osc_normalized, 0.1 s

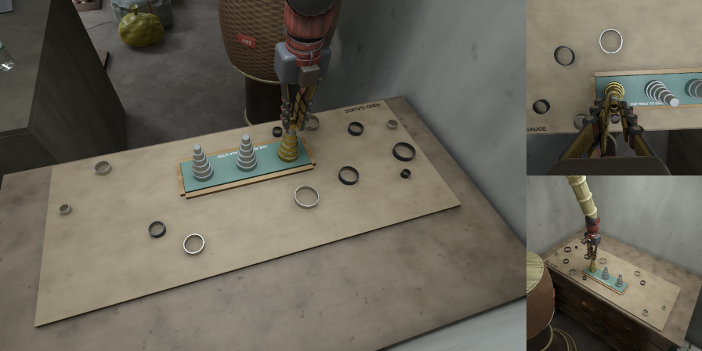R 432 270 152, 0 0 -100, 73 -68 0, 17. Camera 887 446 635, -50 -27 -83, -51 86 3

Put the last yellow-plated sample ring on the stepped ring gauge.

[-0.003, -0.002, -0.014, 0.000, 0.000, 0.000, 0.86]
